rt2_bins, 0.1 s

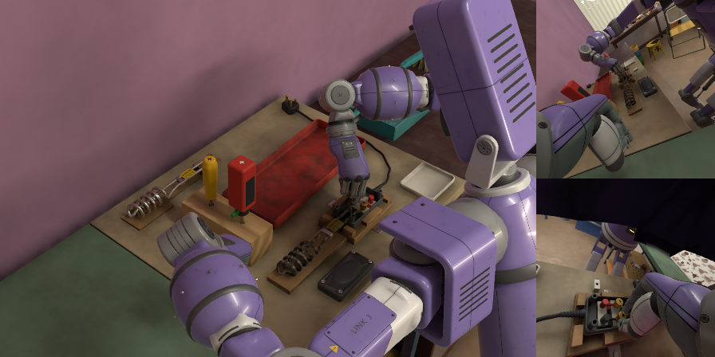R 434 -45 904, -1 1 -100, -92 39 2, 2, tips 15 35 123, 16 60 125, 7 44 63, -10 41 57. L 329 359 982, 0 0 -100, -36 93 0, 0, tips 21 -44 80, 17 -46 124, 6 -44 75, -10 -40 66. Base. Camera -335 856 1926, 58 -50 -64, -64 -77 2

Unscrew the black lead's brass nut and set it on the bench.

0 128 129 128 128 129 129 254 129 128 128 128 128 128 128 129 128 128 129 127 128 128 128 128 128 128 255 128 128 128 128 128 128 128 128 128 128 128 128 128 128 128
